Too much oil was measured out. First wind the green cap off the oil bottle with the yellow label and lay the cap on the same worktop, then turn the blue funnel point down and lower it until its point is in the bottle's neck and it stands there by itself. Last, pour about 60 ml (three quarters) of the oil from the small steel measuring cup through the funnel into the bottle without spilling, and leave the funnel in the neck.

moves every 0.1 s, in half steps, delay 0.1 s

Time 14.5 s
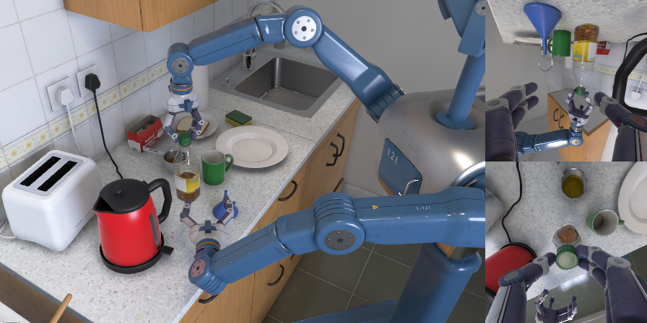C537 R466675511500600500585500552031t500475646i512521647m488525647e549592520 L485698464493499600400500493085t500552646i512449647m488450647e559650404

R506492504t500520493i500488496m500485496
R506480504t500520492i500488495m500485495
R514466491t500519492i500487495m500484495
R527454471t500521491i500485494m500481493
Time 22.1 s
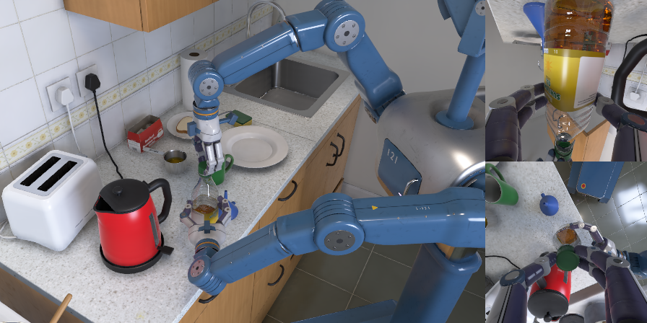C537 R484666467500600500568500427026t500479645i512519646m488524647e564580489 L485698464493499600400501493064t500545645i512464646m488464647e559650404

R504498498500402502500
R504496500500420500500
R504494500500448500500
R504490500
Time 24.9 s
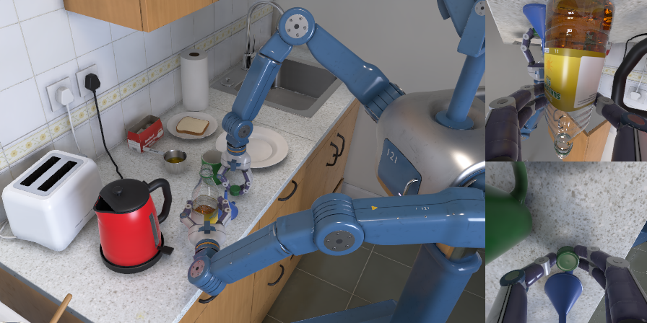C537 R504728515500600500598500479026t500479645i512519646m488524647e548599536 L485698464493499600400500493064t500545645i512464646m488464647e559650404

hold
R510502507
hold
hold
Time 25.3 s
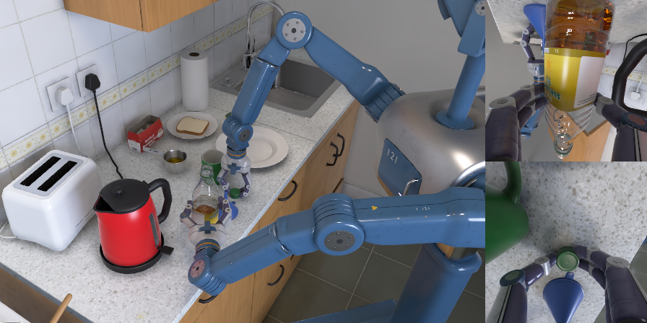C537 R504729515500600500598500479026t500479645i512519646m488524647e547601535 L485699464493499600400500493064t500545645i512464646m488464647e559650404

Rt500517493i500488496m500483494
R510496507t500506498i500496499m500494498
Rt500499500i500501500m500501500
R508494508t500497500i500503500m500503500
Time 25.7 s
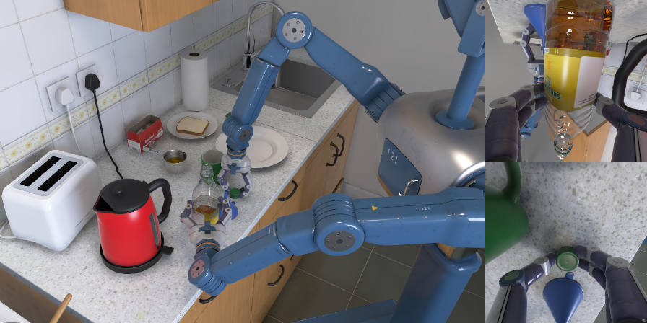C537 R504729515500600500598500479028t500477645i512520646m488525647e547600535 L485699464493499600400500493064t500545645i512464646m488464647e559650404

R508486508t500496500i500505500m500505500
R508470506t500486500i500516500m500514500
R506444498502504500500i500514500m500511500
R501422486500506500500t500491500i500510500m500506500
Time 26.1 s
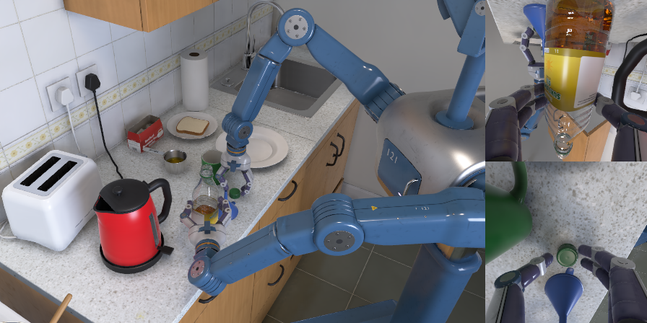C537 R504724514499600500597501478051t500466645i512532646m488535647e550597536 L485699464493499600400500493064t500545645i512464646m488464647e559650404

R492406466500510502500t500497500i500503500
R481398449500514502500m500499500
R477396435500518502500
R476398431502518502500
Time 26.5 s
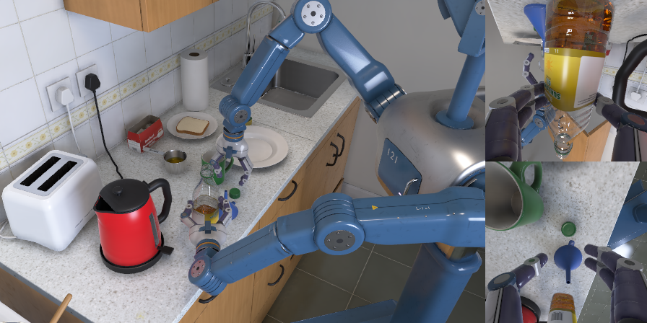C537 R499703503498600500595502469056t500463645i512535646m488536647e557584524 L485699464493499600400500493064t500545645i512464646m488464647e559650404

R477398433502516500500
R479394433500516496500
R485394435498514494500
R487394435494512492500
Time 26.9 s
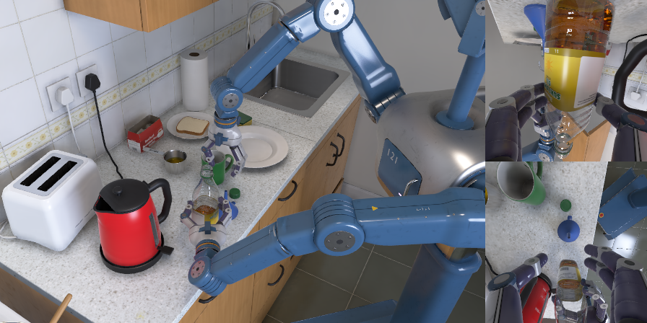C537 R494682489499600502591501458055t500463645i512535646m488536647e565576507 L485699464493499600400500493064t500545645i512464646m488464647e559650404

R484398431492510494500
R478400427494508496500
R472422429498506500500
R469448434500506502500
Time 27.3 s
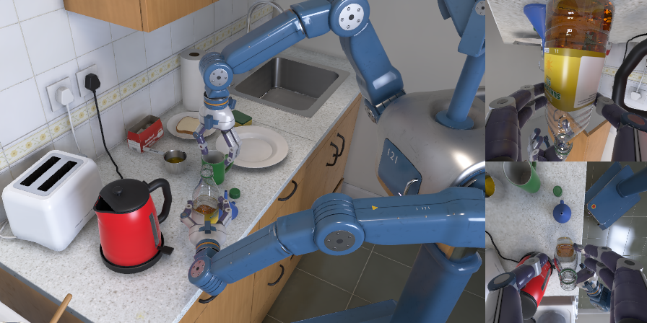C537 R489662474502600499588498453055t500463645i512535646m488536647e568575496 L485698464493499600400500493064t500545645i512464646m488464647e559650404

R473472449500504504500
R482488467500502504500
R495494486
R504496498500500502500
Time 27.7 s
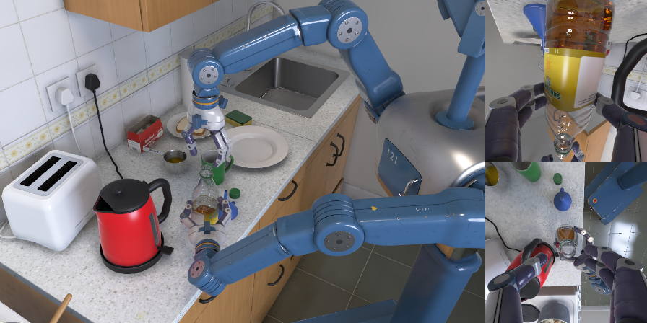C537 R484659466500600500587500451055t500463645i512535646m488536647e566579490 L485699464493499600400500493064t500545645i512464646m488464647e559650404

hold
R506498502
R504500500t500505500i500495500m500495500
R504506500
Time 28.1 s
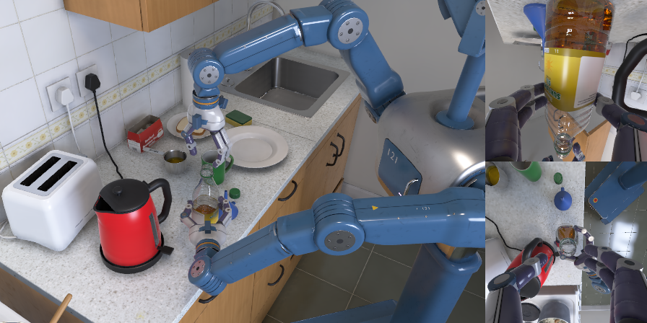C537 R484659466499600500587501451054t500464645i512535646m488535647e566579490 L485698464493499600400500493064t500545645i512464646m488464647e559650404

R504514502t500505500i500495500m500495500
R504528502t500505500i500495500m500495500
R502538502t500505500i500495500m500494500
R504534502t500505500i500495500m500494500
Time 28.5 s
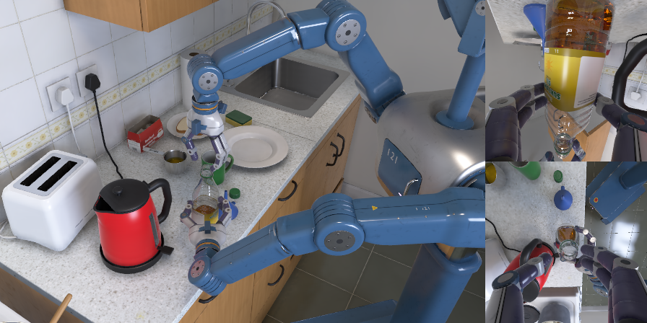C537 R484664467499600500587501451041t500470646i512528647m488529647e564580489 L485698464493499600400500493064t500545645i512464646m488464647e559650404

R504522500t500505500i500495500m500494500
R504508500t500505500i500495500m500494500
Rt500505500i500495500m500494500
Rt500505500i500501500m500499500
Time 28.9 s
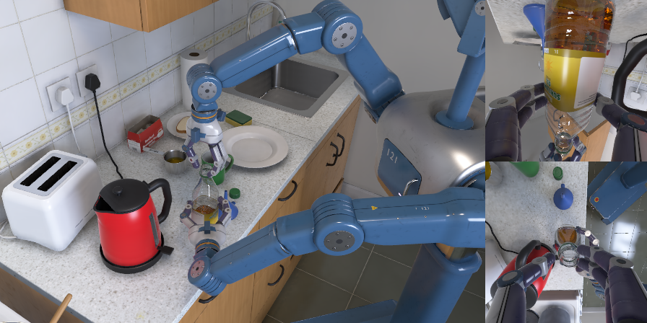C537 R484668466499600500587501451030t500476645i512523647m488523647e563581489 L485699464493499600400501493064t500545645i512465646m488464647e559650404

Rt500505500i500501500
Rt500505500
Rt500505500
Rt500505500
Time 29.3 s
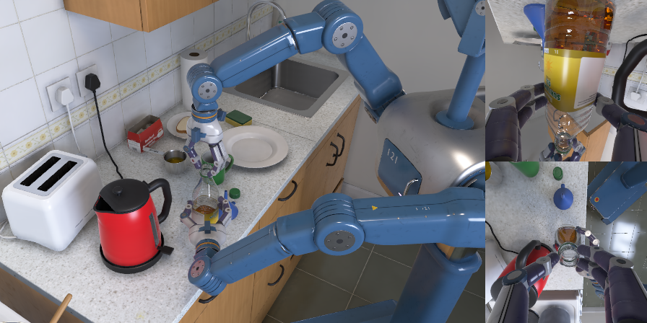C537 R484668467499600500587501451025t500482646i512525647m488524647e563581489 L485699464493500600400500493064t500545645i512465646m488464647e559650404

Rt500503498i500497499m500495498
Rt500512495i500489497m500487496
Rt500520490i500482494m500481493
Rt500522489i500480494m500480493
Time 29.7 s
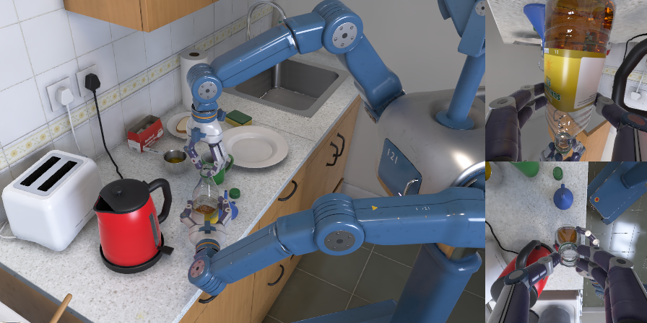C537 R484668467499600500587501451021t500484645i512523646m488521646e563581489 L485698464493499600400500493064t500545645i512465646m488464647e559650404

Rt500522489i500481494
Lt500480498i500515498m500516497
L530508500t500493500i500505500m500505500
L530508498500500494500t500501500i500499500m500499500
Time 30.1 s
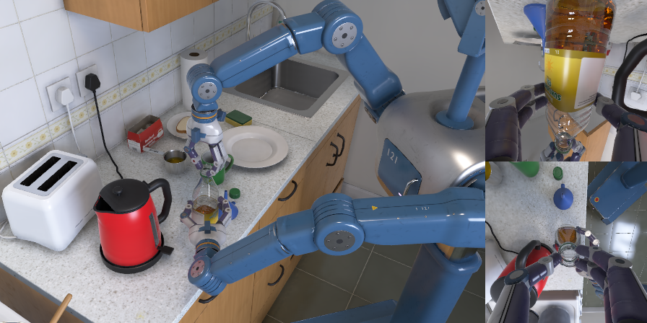C537 R484668467499600500587501451020t500485645i512522646m488520646e563581489 L485699464494499600400500494064t500546645i512465646m488464647e559650404

Lt500503500i500497500m500497500
R506496502 L528506499t500504500i500495500m500495500
R505496510 L530506490t500516500i500478500m500479500
R503496522 L531508472
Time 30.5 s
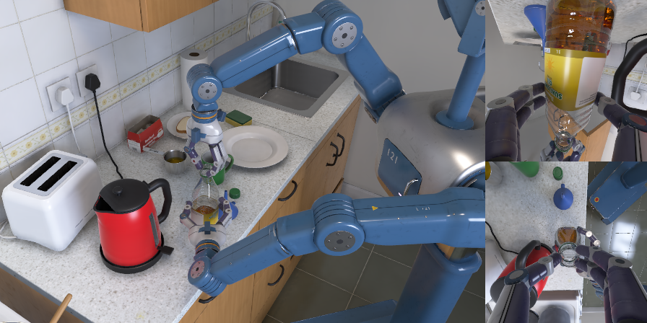C537 R483668467499600500587501451020t500484645i512523646m488520646e563581490 L485698463493500600400500493079t500553645i512457647m488456647e559650404

R502496542 L535510442t500507500i500485499m500486499
R501496560 L540512414i500495499
R494494580 L545508392
R485496595 L554504383
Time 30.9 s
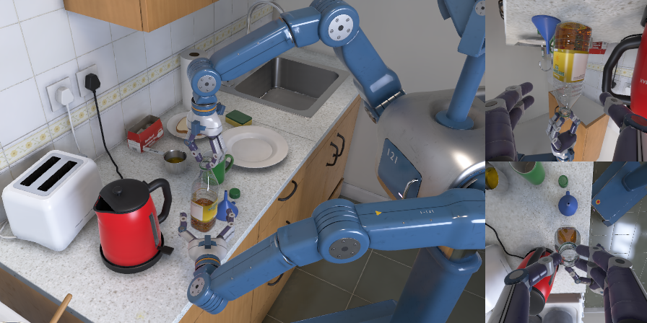C537 R482668479499600500587500451020t500484645i512523646m488520646e562579499 L487697446493500600400499493100t500560645i512442646m488442647e559647394

R471496602 L562494381501502490500
R457496602 L568486382501504490500
R451496601 L570484384502504492500
R453500595 L570484386502500494500
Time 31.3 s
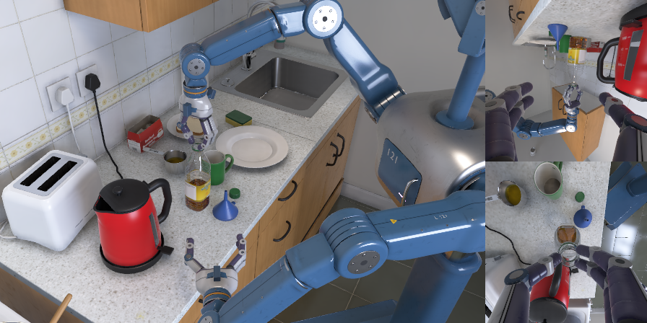C537 R473668499500600499587500451020t500484645i512523646m488520646e556584514 L495692420494500600400499494100t500560645i512442646m488442646e562638379

R462508582 L569482392
R475518561 L561482407500498496500
R490526537 L549486433
R501528514502502500500 L534492460
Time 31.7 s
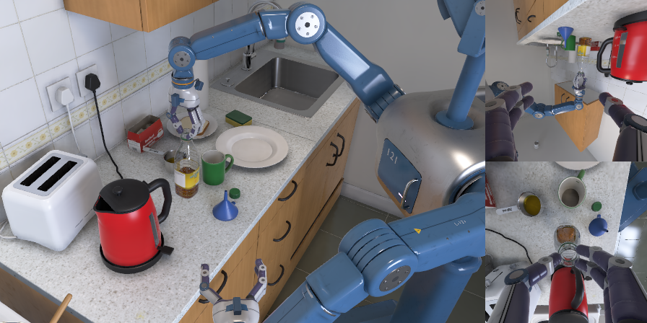C537 R466672512500600499587500451020t500484645i512523646m488520646e550591521 L504688400492501600400499492100t500560645i512442646m488442646e568631366

R504522504 L521498483502500498500
R504514502
R506506504
hold
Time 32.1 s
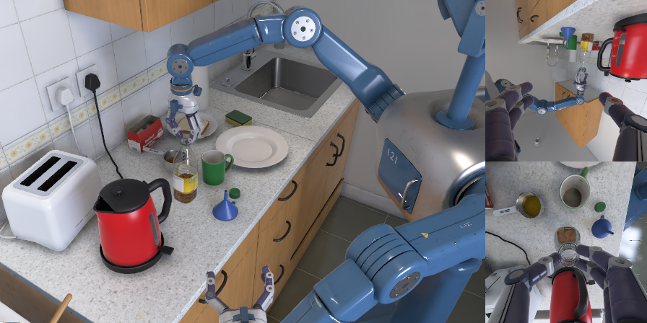C537 R465676512500600500587500451020t500484645i512523646m488520646e549593520 L506688398493500600400500493100t500560645i512442646m488442646e569631364

hold
hold
hold
hold
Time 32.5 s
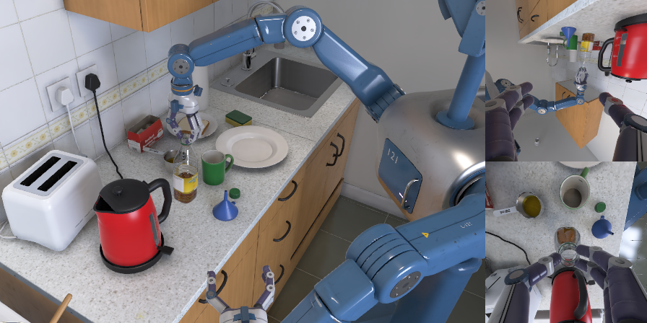C537 R466676512500600500587500451020t500485644i512523646m488520646e549592520 L506688398493500600400500493100t500560645i512442646m488442646e569631364

L506496502
hold
hold
Ri500481493m500483495
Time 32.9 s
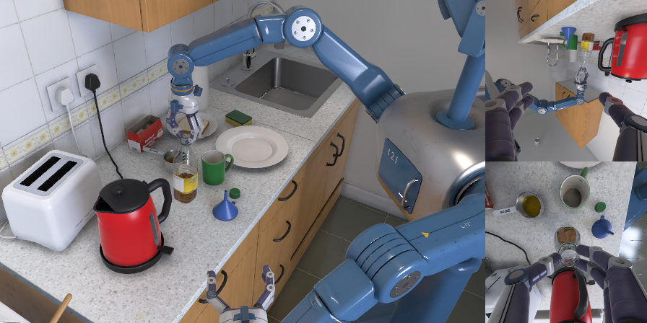C537 R466676512500600500587500451020t500485645i512523646m488520646e549592520 L506688398493500600400500493100t500560645i512442646m488442646e569631364

hold
hold
R506498504t500511495i500490497m500491497
R506496504t500501500i500500501m500500499
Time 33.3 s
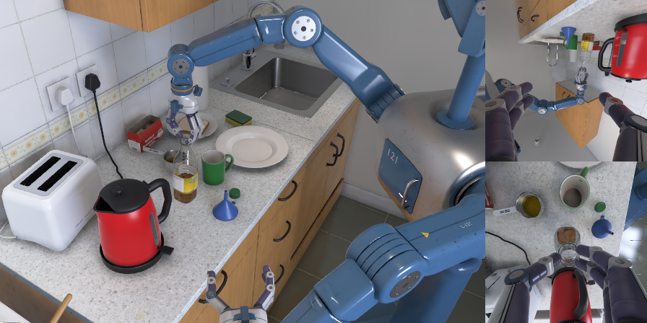C537 R466676512500600500587500450020t500484645i512523646m488520646e549593520 L506688398493500600400500493100t500560645i512442646m488442646e569631364

Rt500498500i500502500m500502500
R508494504t500496500i500504500m500504500
R508484504t500487500i500510499m500510500
R508472508498502502500t500484500i500511500m500512500
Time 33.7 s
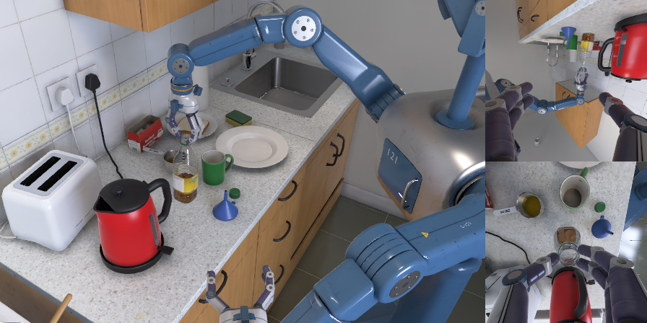C537 R466675512500600500587500450031t500478645i512528647m488525647e549592520 L506688398493500600400500493100t500560645i512442646m488442646e569631364

R519456519486514503500t500489500i500505500m500507500
R534452534472528503500t500496500i500499500m500502500
R548464544452542502500m500499500
R560488543434550499500
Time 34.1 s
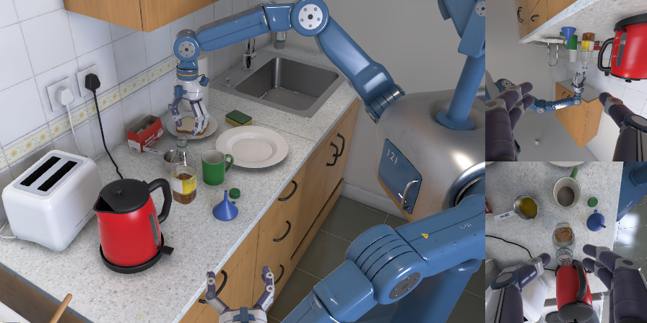C537 R471667516496598480577490437047t500468645i512532646m488532647e557588535 L506688397493499600400500493100t500560645i512442646m488442646e569631364

R564508533427552492500
R563522521425550484500
R561532511423548474500
R559540509420542468500
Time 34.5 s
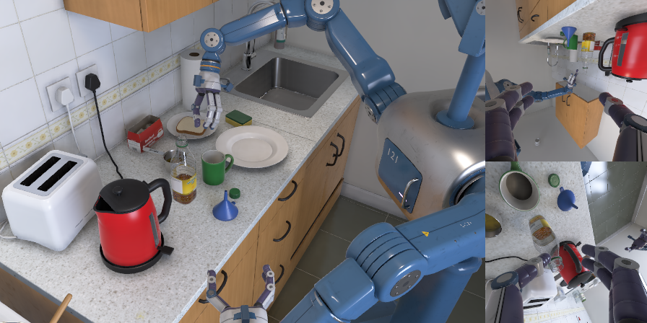C537 R482670518489575434549446431046t500468645i512531646m488531647e570600566 L506688398493500600400500493100t500560645i512442646m488442646e569631364

R557546509424536462500
R561552509424534456500
R562554507425530452500
R564554507429528450500
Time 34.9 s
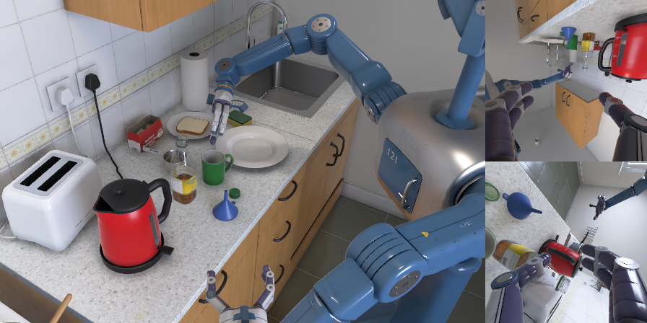C537 R490681517485533407513407465046t500468645i512531646m488531647e576625581 L506688398493500600400500493100t500560645i512442646m488442646e569631364

R564552505431528443500
R562544501435528439500
R558534493441524435500
R555528487446520429500
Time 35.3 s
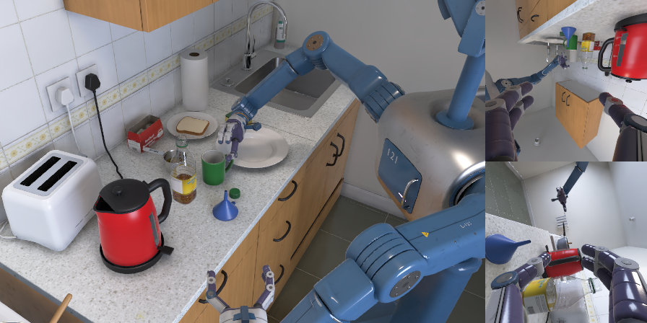C537 R499692516472495404469406513046t500468645i512531646m488531647e576636582 L506688398493500600400500493100t500560645i512442646m488442646e569631364

R547524474456514420500
R536522462468508416500
R522536455482504413500
R510554457492502412500
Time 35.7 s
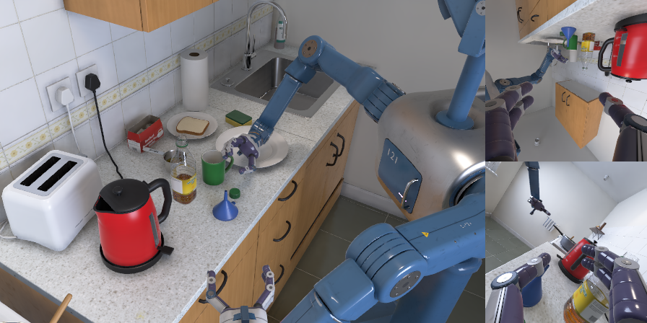C537 R504700508460492409425446538046t500468645i512531646m488531647e572637581 L506688398493500600400500493100t500560645i512442646m488442646e569631364

R495564472498504426500
R483564489503506444500
R484548499504506466500
R490528503503504480500
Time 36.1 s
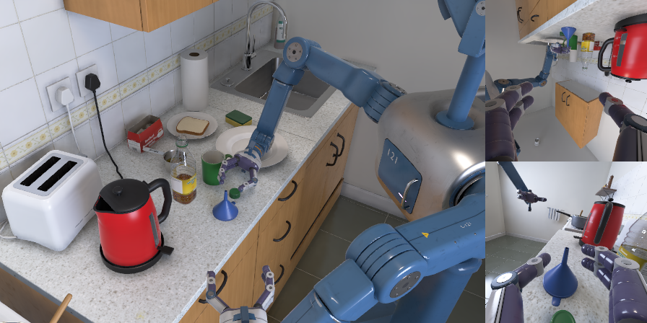C537 R501714503457509410410482541046t500468645i512531646m488531647e558633570 L506688398493500600400500493100t500560645i512442646m488442646e569631364

R498510506
R502498506502502498500
hold
hold
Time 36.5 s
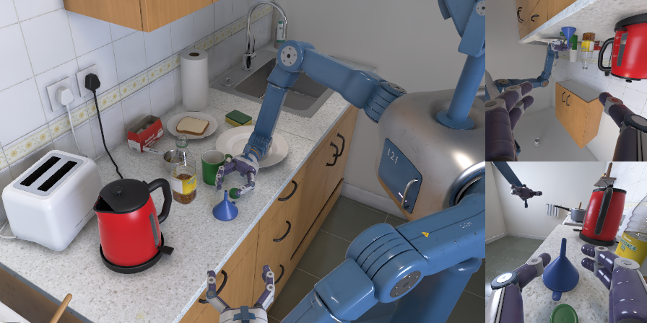C537 R500716503457511411410485542046t500468645i512531646m488531647e556633568 L506688398493500600400500493100t500560645i512442646m488442646e569631364

hold
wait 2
R504496508
hold
hold
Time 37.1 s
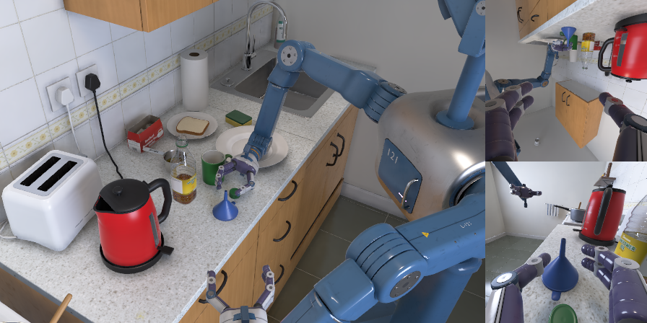C537 R500716503457511411410485542046t500468645i512531646m488531647e556634568 L506688398493500600400500493100t500560645i512442646m488442646e569631364

hold
R504498498t500502500i500498500m500498500
R499502488t500509498i500493499m500493499
R497508478t500503500i500498500m500497500
R495510472t500510498i500492499m500491499
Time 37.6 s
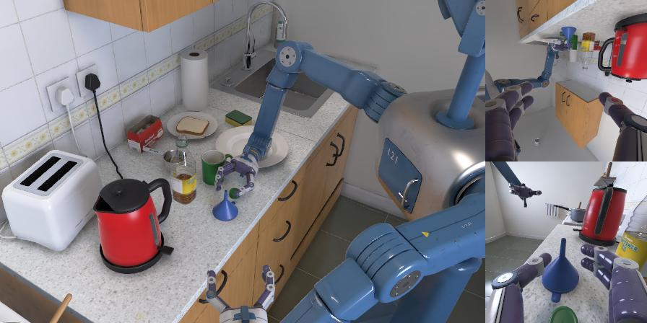C537 R499717501457511411410485542038t500473644i512528646m488528646e551634563 L506688398493500600400500493100t500560645i512442646m488442646e569631364

R495510474t500502500i500498500m500498500
R497506482t500498501i500500501m500501500
R502502494
hold
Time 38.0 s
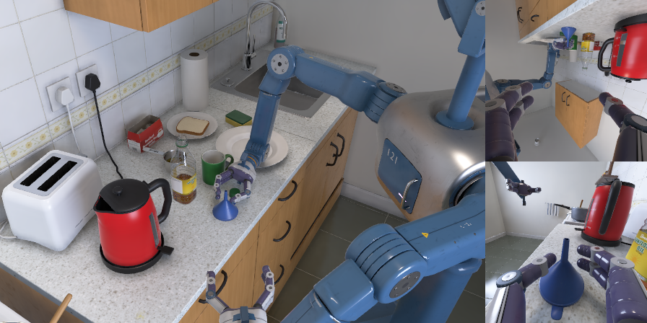C537 R497720495457511411410485541034t500474645i512525646m488525646e546634557 L506688398493500600400500493100t500560645i512442646m488442646e569631364

Ri500501500
hold
hold
hold
R508496506502500498500t500505500i500495500m500496500
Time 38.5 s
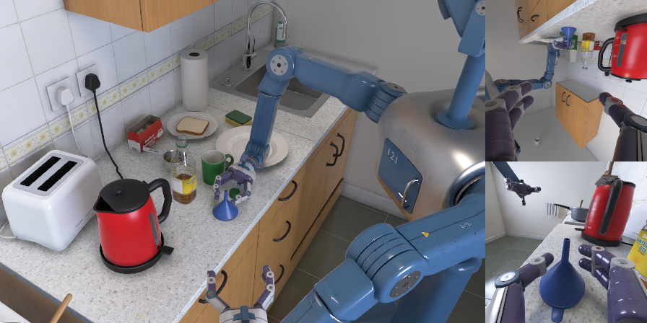C537 R497720495457511411410485542037t500472645i512527647m488527646e546634557 L506688398493500600400500493100t500560645i512442646m488442646e569631364

R512496507
Rt500505500i500495500
R506498506500500498500t500505500i500494500m500496500
Rt500505500i500495500m500496500
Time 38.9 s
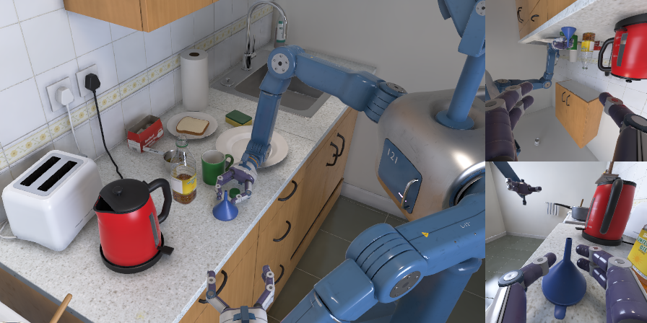C537 R499720496457512411410486541028t500477645i512522647m488523646e547634558 L506688398493500600400500493100t500560645i512442646m488442646e569631364

Rt500505500i500495500
Rt500505500i500494499m500496500
R504496506t500505500i500494499m500496500
Rt500505500i500495500m500496500
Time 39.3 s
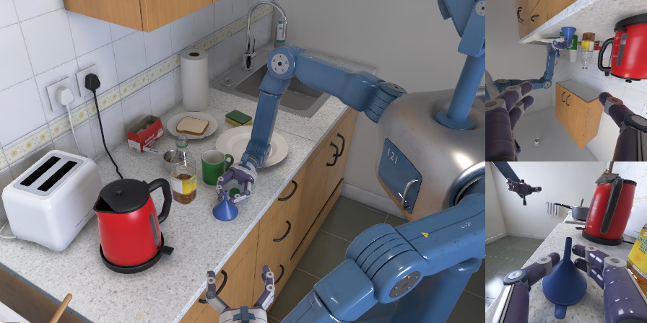C537 R498720496457512410410486541016t500484645i512515646m488519646e547634558 L506688398493500600400500493100t500560645i512442646m488442646e569631364

Rt500505500i500496500m500496500
Rt500499500i500501500m500496500
Rt500502499i500498499m500500501
Rt500504498i500496498m500499499
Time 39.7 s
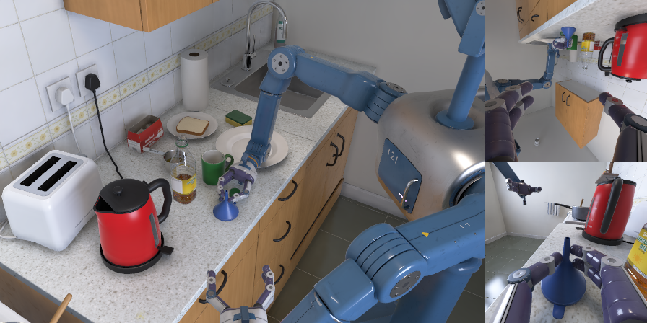C537 R498720496457512410410486541013t500485646i512514647m488516647e547634558 L506688398493500600400500493100t500560645i512442646m488442646e569631364

Rt500505498i500496499
hold
hold
R504486506
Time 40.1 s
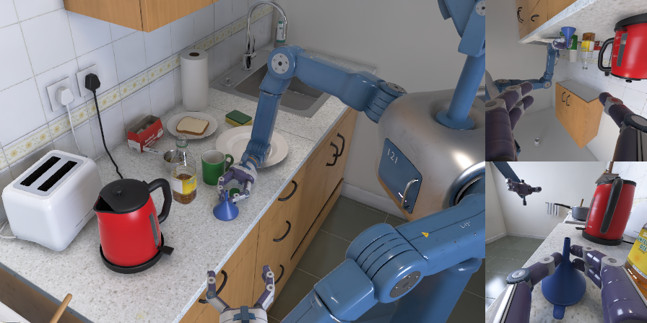C537 R499720496457512410410486541012t500486645i512514647m488517646e547634558 L506688398493500600400500493100t500560645i512442646m488442646e569631364

R504472506m500498500
R504452506494502494500
R502436506485506485500
R500432506471510471500
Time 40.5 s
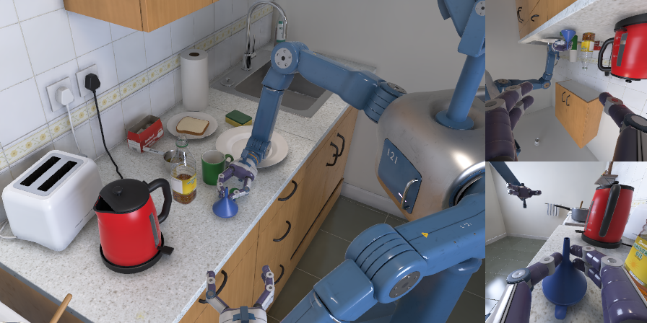C537 R498713496457510411410490543012t500486645i512513647m488517647e554630565 L506688398493500600400500493100t500560645i512442646m488442646e569631364

R498438506456514462500
R496444506450514456500
R494446506448512455500
R496444506446508455500
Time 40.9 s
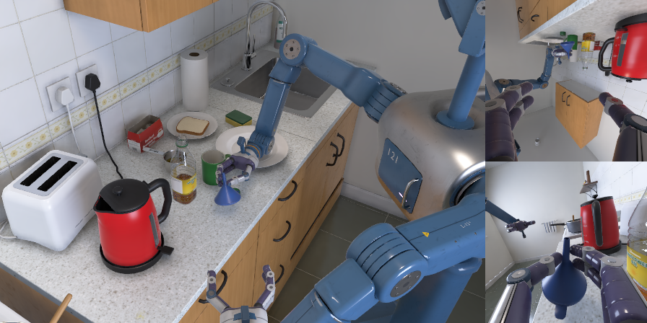C537 R496701495450496414417529547012t500486645i512513647m488517647e557629568 L506688398493500600400500493100t500560645i512442646m488442646e569631364

R498442504446504455500
R498440500446500455500
R496440498446498455500
R494444498448494455500
